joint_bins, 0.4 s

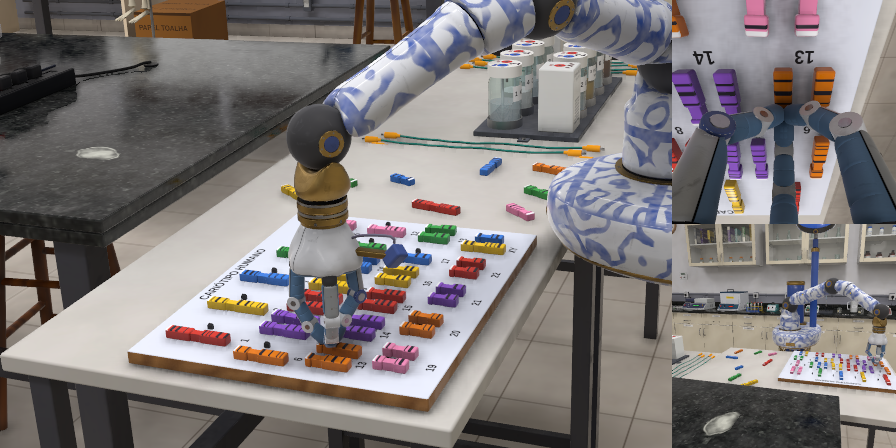R joints -67 62 -20 58 19 62 -12, 391 516 896, 1 0 -100, 50 86 0, 0, tips 0 -8 144, 7 4 144, -7 4 144. Torso joints 578. Base. Camera -128 1631 1506, 38 -85 -35, -92 -39 -5

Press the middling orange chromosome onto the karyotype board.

129 134 129 124 128 126 129 19 128 141 121 112 119 116 144 119 115 128 128 128 128
